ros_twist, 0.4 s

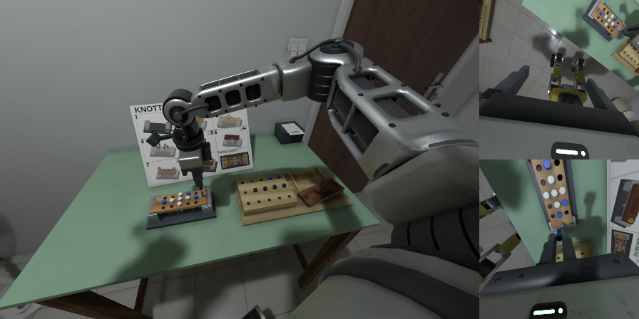R 444 -108 141, 0 0 -100, 94 -35 0, 13. L 304 156 407, 0 0 -100, 0 -100 0, 110. Base. Head -31 39. Camera 114 -44 471, 67 -40 -63, -52 -86 0

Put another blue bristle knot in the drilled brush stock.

right_twist: {linear: {x: 0.011, y: 0.103, z: -0.060}, angular: {x: 0.00, y: 0.00, z: 0.00}}
right_gripper: {position: 0.000}
left_twist: {linear: {x: 0.000, y: 0.000, z: 0.000}, angular: {x: 0.00, y: 0.00, z: 0.00}}
left_gripper: {position: 0.110}
cmd_vel: {linear: {x: 0.000, y: 0.000}, angular: {z: 0.000}}
head: {pan: 0.00, tilt: 0.00}
